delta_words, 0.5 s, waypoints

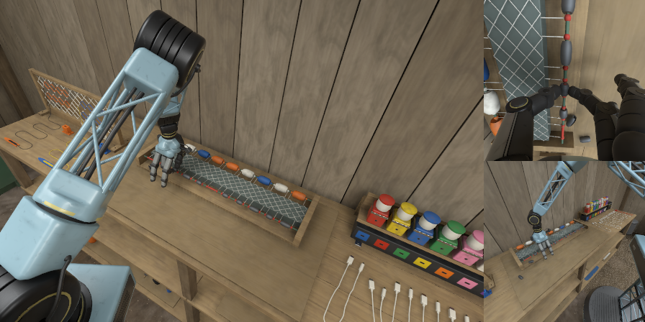R -241 794 864, 1 100 3, -51 3 -86, 10, tips 0 -18 175, 30 98 174, 0 16 177, -30 99 174. Base. Camera 878, 5 65 76, 100 -7 0

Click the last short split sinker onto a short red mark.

R down 24 tipaway 0 close 10t500530484i500497502m500456472r500496502 B500500500
